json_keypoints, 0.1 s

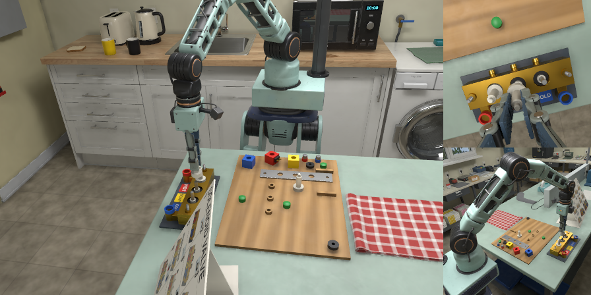R 572 -178 146, 0 0 -100, 100 7 0, 15. Base. Camera 1386 148 709, -82 -25 -51, -26 96 -5
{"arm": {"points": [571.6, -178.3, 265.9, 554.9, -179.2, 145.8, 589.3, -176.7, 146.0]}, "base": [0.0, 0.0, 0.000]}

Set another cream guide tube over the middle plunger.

{"arm": {"points": [572.4, -180.9, 256.6, 563.4, -181.6, 136.6, 583.3, -180.1, 136.7]}, "base": [-0.1, -0.1, 0.000]}
